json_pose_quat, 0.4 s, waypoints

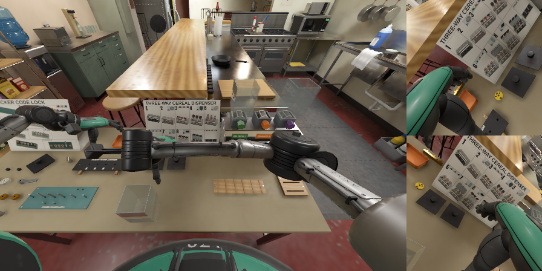R 340 135 1071, -1 1 -100, 100 2 -1, 96, tips 15 -19 119, 21 113 121, 4 113 122, -13 114 118, -28 111 98. L 465 386 1041, -1 1 -100, -90 44 1, 96, tips 15 17 120, 21 -111 121, 4 -111 123, -12 -112 119, -28 -109 99. Base. Head 0 45. Camera 87 0 1457, 70 0 -72, 0 -100 0
{"right": {"position": [0.340, 0.135, 1.071], "rotation": [0.004, -0.701, -0.713, 0.000], "gripper": 0.096, "thumb": [0.015, -0.019, 0.119], "index": [0.021, 0.113, 0.121], "middle": [0.004, 0.113, 0.122], "ring": [-0.013, 0.114, 0.118], "little": [-0.028, 0.111, 0.098]}, "left": {"position": [0.465, 0.386, 1.041], "rotation": [0.001, 0.527, -0.850, -0.005], "gripper": 0.096, "thumb": [0.015, 0.017, 0.120], "index": [0.021, -0.111, 0.121], "middle": [0.004, -0.111, 0.123], "ring": [-0.012, -0.112, 0.119], "little": [-0.028, -0.109, 0.099]}, "base": [0.000, 0.000, 0.000], "head": [-0.001, 0.784]}

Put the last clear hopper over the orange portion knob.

{"right": {"position": [0.258, 0.225, 1.005], "rotation": [0.004, -0.698, -0.716, 0.000]}, "left": {"position": [0.465, 0.386, 1.042], "middle": [0.004, -0.112, 0.122], "ring": [-0.012, -0.112, 0.118], "little": [-0.028, -0.110, 0.098]}, "head": [-0.002, 0.783]}
